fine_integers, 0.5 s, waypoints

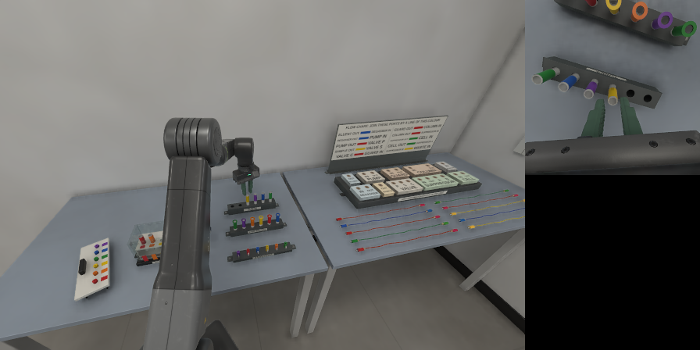R 475 -486 115, 0 0 -100, 13 99 0, 21. Base. Camera -103 -62 691, 62 -55 -56, -67 -74 0
47486,-48616,11540,-2059,-31333,-12,2104,0,0,0

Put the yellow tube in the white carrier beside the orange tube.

47564,-48595,8594,-2058,-31325,-4,2104,1,2,0
